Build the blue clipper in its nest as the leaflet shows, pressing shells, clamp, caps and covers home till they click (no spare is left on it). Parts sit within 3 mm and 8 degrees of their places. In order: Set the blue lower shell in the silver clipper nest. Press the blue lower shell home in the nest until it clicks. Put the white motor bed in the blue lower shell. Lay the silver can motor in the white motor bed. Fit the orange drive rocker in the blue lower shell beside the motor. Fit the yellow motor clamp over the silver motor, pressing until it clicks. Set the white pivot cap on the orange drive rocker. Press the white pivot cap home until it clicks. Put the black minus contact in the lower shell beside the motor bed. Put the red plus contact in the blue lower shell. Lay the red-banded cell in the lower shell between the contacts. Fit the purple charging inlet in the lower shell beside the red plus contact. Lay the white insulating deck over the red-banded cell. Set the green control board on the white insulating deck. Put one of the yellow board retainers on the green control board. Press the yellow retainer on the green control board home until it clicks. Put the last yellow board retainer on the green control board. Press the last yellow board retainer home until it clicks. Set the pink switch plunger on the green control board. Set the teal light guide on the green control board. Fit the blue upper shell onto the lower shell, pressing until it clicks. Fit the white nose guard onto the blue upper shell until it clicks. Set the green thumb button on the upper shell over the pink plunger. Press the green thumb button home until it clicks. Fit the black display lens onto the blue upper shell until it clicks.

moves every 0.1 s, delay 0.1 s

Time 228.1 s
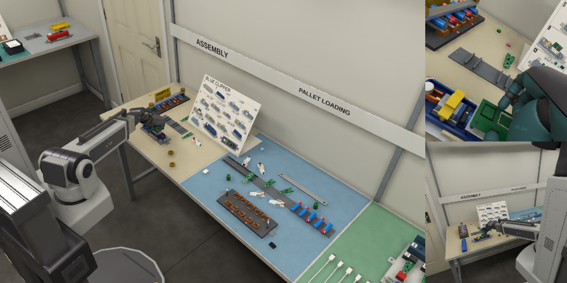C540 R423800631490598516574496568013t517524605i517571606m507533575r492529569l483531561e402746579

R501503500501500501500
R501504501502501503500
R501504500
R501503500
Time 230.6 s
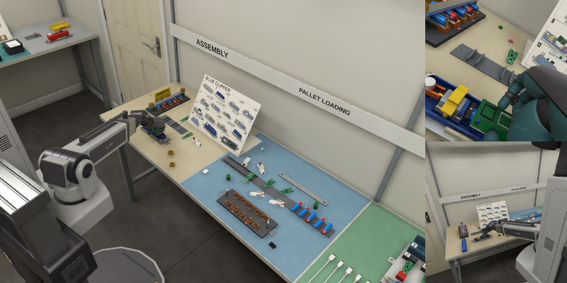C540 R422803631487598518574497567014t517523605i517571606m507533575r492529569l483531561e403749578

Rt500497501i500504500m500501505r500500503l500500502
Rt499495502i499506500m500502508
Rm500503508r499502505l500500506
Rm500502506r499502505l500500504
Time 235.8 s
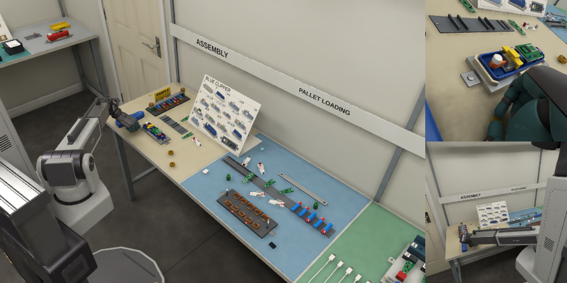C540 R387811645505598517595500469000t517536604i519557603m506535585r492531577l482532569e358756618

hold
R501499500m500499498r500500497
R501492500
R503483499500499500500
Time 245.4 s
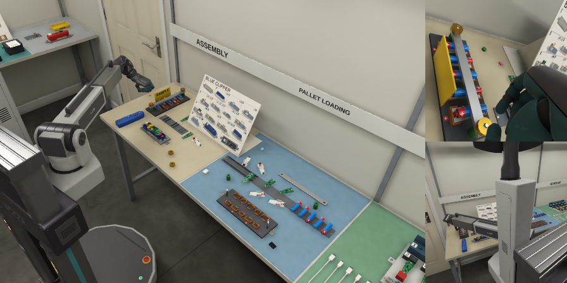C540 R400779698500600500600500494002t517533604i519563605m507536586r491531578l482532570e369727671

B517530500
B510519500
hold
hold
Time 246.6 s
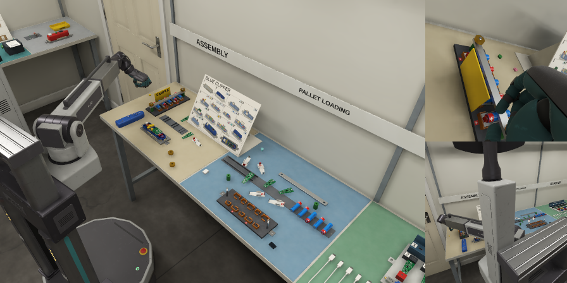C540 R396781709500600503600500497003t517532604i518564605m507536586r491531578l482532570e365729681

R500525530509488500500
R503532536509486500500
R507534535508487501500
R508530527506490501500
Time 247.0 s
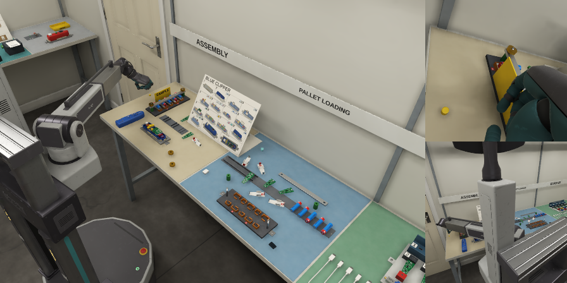C540 R397794724498599514599500515005t517531604i518566605m507536587r491531578l482532570e367740685

R507522517504493500500
R504511508
hold
R501500499501500501500
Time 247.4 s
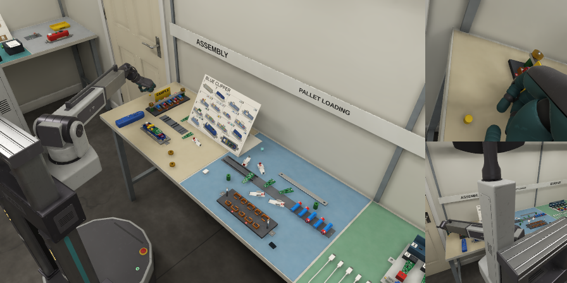C540 R398799728497599517598500521005t517531604i518566605m507536587r491531578l482532570e369746687

hold
hold
R501506504
R502514509
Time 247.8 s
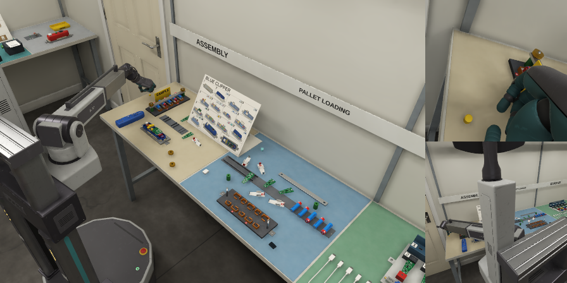C540 R398800729496598517598500521005t517531604i518566605m507536587r491531578l482532570e369747687

R503520516
R503521519
R502520513
R502516505t500502500i500499500
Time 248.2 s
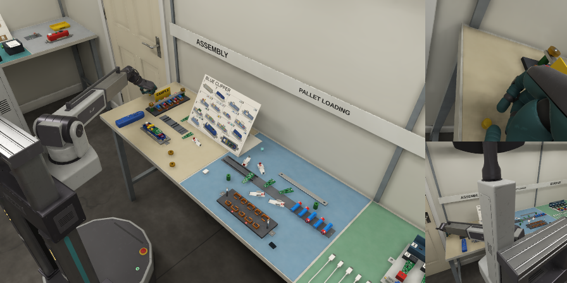C540 R399809735496598517598500521005t517531604i518566605m507536587r491531578l482532570e370754693

R501509501t501501500r500500499
Rm500499498r500499497l501500499
Rt500501500i500499500m499500500r500500499l500501501
Rm500500499r500500498l500500499
Rt500501499m500499498r500499497l500500499
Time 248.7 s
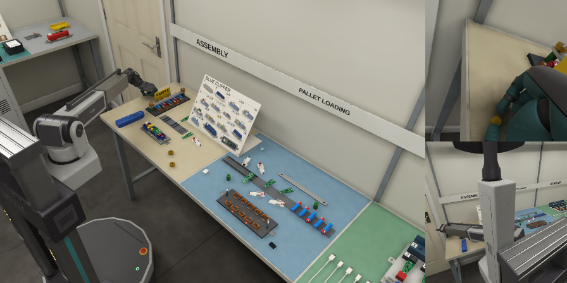C540 R399811736496598517598500521002t517533604i518564605m506536585r491531576l482532569e370757694

Rt500502500i500498500m500500501r500500501l500500501
Rt500500499i500499499m500500501r500500501
Rt500501500m500500499r500500499l501500500
Ri500499500m500501501r500501500l500501501
Ri500499500m500500499r500500499l501500500
Rm500499499r500499498l501500499
Rm500500501r500499500l500500501
Rt500503501i500497500r500500501
Rt500504501
Rt500504500i501496499
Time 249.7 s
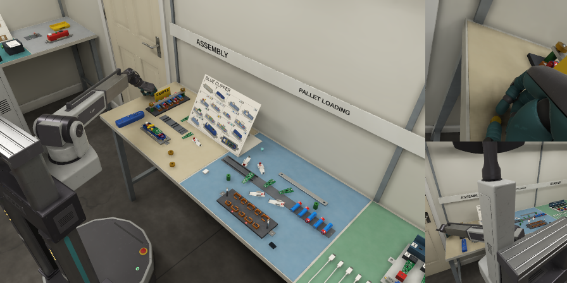C540 R399811736496598517598500521000t517536604i518561604m507536586r492531578l482532570e370757694

Ri501496499
Rt500502500i501496499
Rt500498499i500499500r500500499l501500500
Rm500499498r500499497l501500498
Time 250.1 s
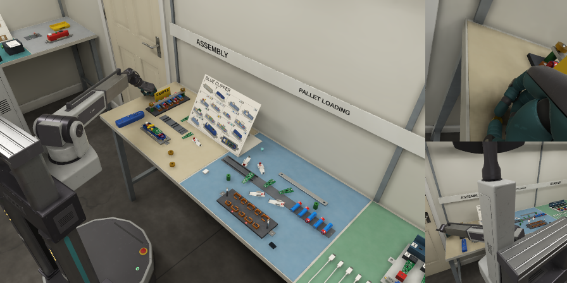C540 R399811736496598517598500521000t517538605i519558604m506536586r492531579l482532570e370756694

Rt500501498i500498499m500499497r500499496l501500497
Rm500499496r500499496
Rt500501500r500499497l501500498
Rt500501500r500500497
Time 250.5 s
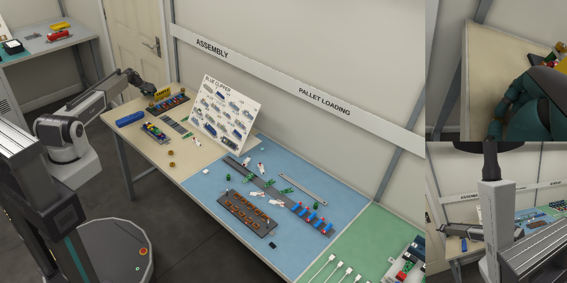C540 R399811736496598517598500521000t517537604i519557604m507535583r492530575l482532567e370757694

hold
R501498499m500499499r500500498
R501490499
R501480498500501500500
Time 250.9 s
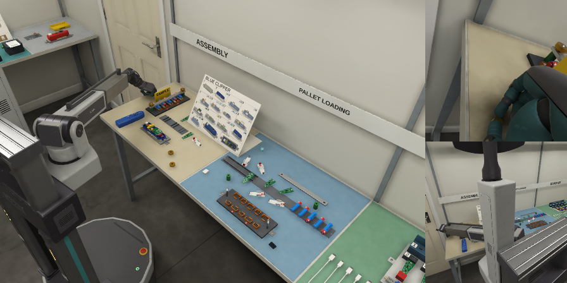C540 R399811735496598517598500521000t517537604i519557604m507534582r492530574l482532566e370756694

R502468491500505500500
R502459480500510500500
R503458466500517500500
R504462455500524500500
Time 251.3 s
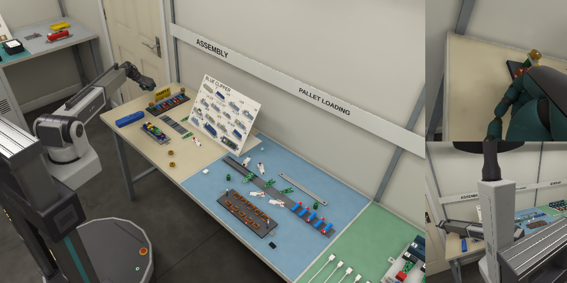C540 R400795727498598518600500507000t517537604i519557604m507534581r492530573l482532566e369742689

R505469449500528500500
R506475446499530500500
R507480444499530500500
R508485442499530500500
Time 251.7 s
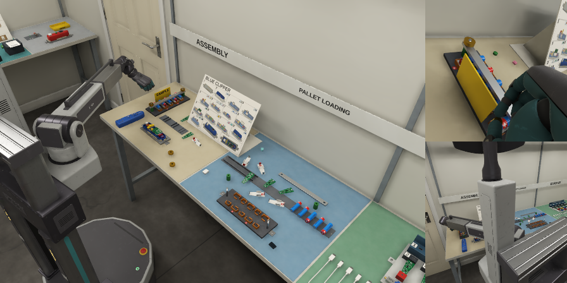C540 R402784708505598518596500471000t517537604i519557604m507534581r492530573l482532566e368734681

R510491441499530500500
R512498441499530500500
R515506441499529500500
R517512441499527500500
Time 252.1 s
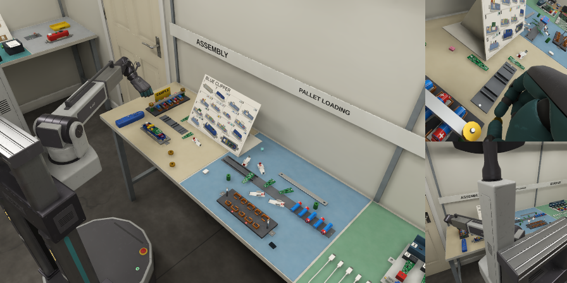C540 R408782681513598514572501431000t517537604i519557604m507534581r492530573l482532566e373730666

R518515441499526500500
R517515440499526500500
R517514440499527500500
R517513440499527500500
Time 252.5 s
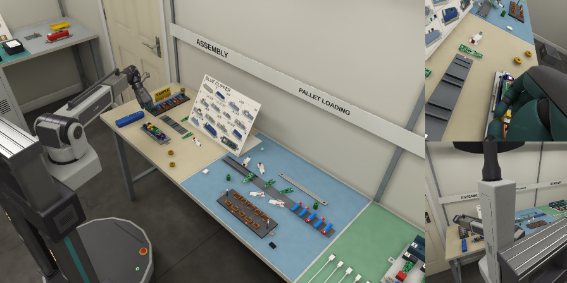C540 R415787656517598509541501409000t517537604i519557604m507534581r492530573l482532566e384735652

R516514440499526501500
R515515441499526501500
R514515448499523500500
R512516457500519500500
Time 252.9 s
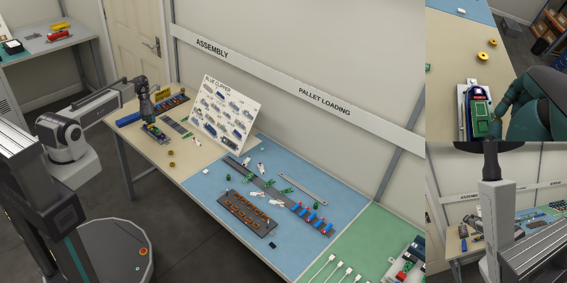C540 R422793632519598502507501400000t517537604i519557604m507534581r492530573l482532566e396740637

R508516472500513500500
R505514486499507500500
R502509495
hold
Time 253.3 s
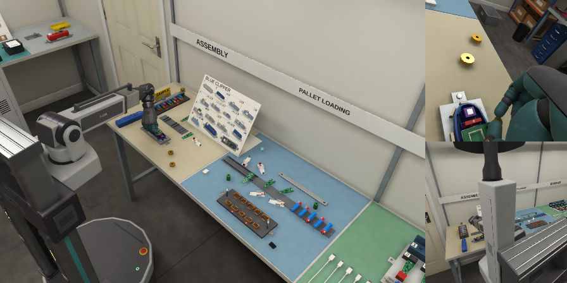C540 R424799624519598499494501400000t517537604i519557604m507534581r492530573l482532566e400744631

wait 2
R502501501
R504501501499499498500
R504503501
R502504501
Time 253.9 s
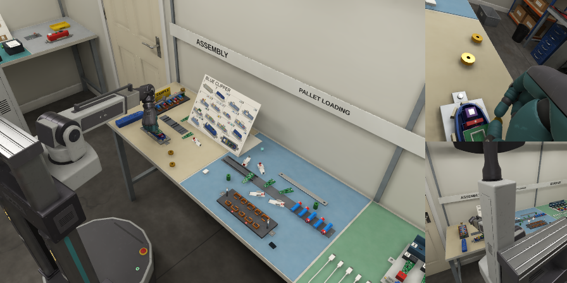C540 R425799624520598499495500400000t517537604i519557604m507534581r492530573l482532566e400745632

R501506500
R501506500
R501505500
R501503500
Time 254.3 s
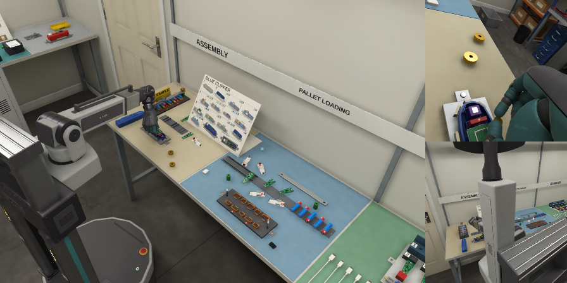C540 R425801624521598499495500400000t517537604i519557604m507534581r492530573l482532566e400747632

hold
hold
Rt500501499i500499500
Rt500501500i500499500r500500499
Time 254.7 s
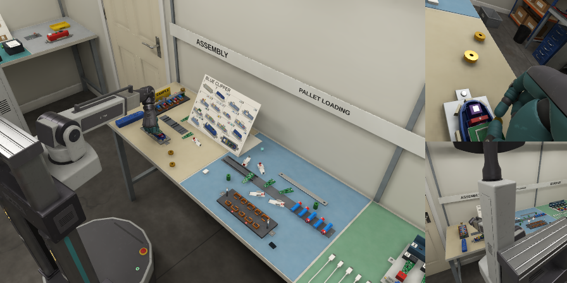C540 R425802624521598499495500400000t517537604i519557604m507534581r492530573l482532566e400747632

Rt500499500i500501500r500499500
Rr499500500
Rt500498500i500502500r500500499
Rt500497500i499504501m500501501r500501501l500500501
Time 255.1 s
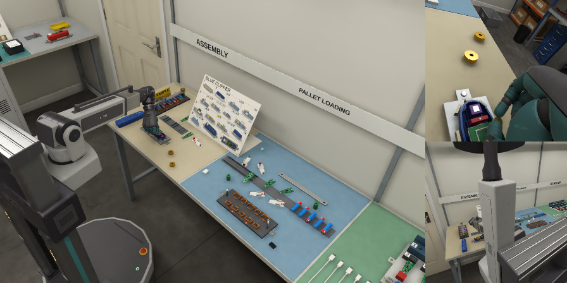C540 R425802624521598499495500400000t517536604i519558604m507534581r492530574l482532566e400747632

Rt500494501i499506501m500501503r500501502l500500502
Rt500496500r500501503
Rm500501503l500501502
Rm500501503r500500502l500501502
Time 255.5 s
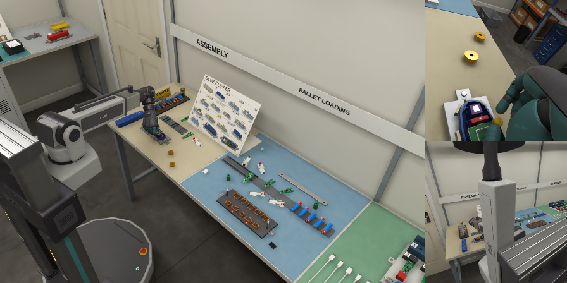C540 R425802624521598499495500400004t517531604i518564605m507535585r492531577l482532569e400747632

Rl500501502
R501498500
R501497500500500501500l500500501
R500497500501500507500l500500501
R500498500501500512500
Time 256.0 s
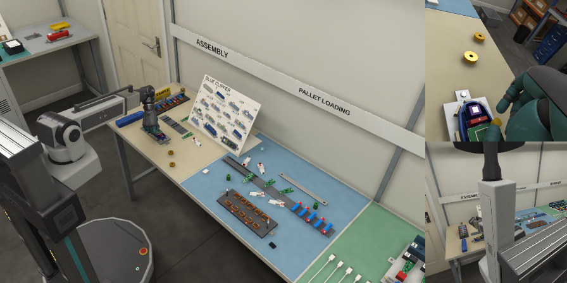C540 R425801624517599499495500400004t517531604i518564605m507536587r492531578l482532570e402746632

R500499500502500514500
R499499500502500513500
hold
hold
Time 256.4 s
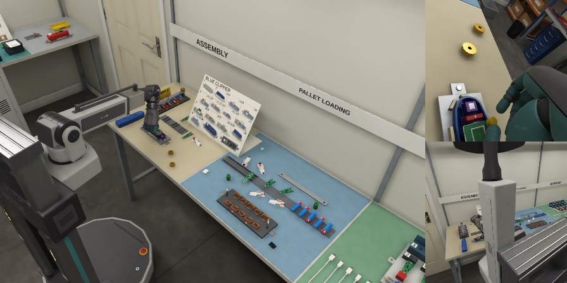C540 R424800624501600501495501400004t517531604i518564605m507536587r492531578l482532570e408745632

hold
Rt500502500i500498500
Rt500505500i500495499
hold
Ri501495499
Rt500502500i501495499
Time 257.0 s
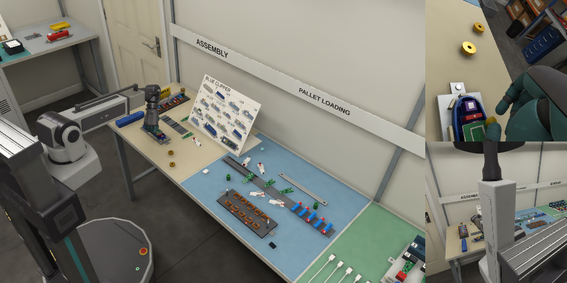C540 R424800624501600501495501400000t517535604i519560604m507536587r492531578l482532570e408745632

hold
Rt500502500i500496499
Rt500503500i500496499
Rt500503500
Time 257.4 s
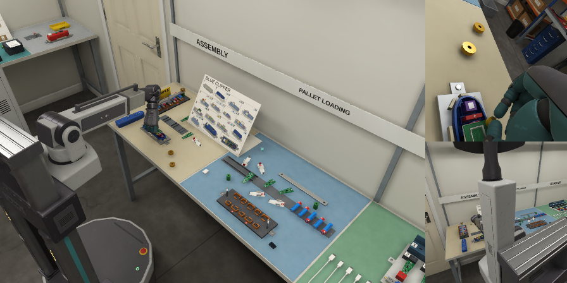C540 R424800624501600501495501400000t517538604i520554603m507536587r492531578l482532570e408745632

Rt500503500
R501501500t500503500
R501503500t500503500
R501505500t500503500
R501507500
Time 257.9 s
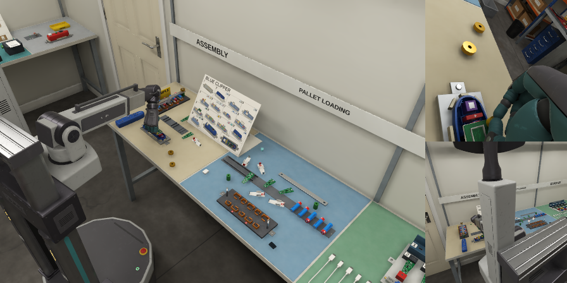C540 R424801624501600501495501400000t517541604i520553603m507536587r492531578l482532570e408745632

R501508500
R501510500
R501512500t501502501
R501514500
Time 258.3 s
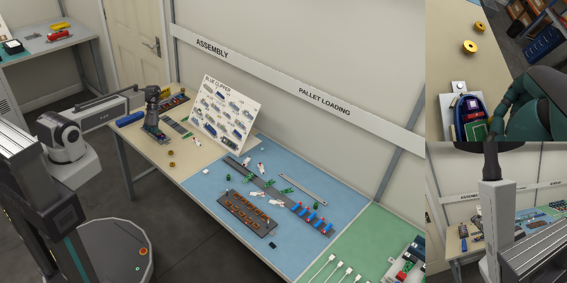C540 R424802624501600501495501400000t517542602i520553601m507536587r492531578l482532570e408746632

R501515499
R501516499t501502501i500497500m500500499r500500499l501500500
R501500500t502507498i501493497m500499496r500499496l501499497
Rt503513495i502489494m500498496l502499496
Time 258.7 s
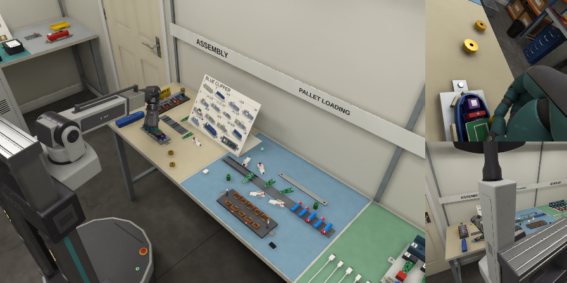C540 R424802624501600501495501400000t517541600i520552599m507536586r492531578l482532570e408746632

Rt503513493m500498496r500499496
Rt503514492i502489492m500498496r500499496l502499496
Rm500498496r500499496l501499496
Rm500499496r500499496l501499496
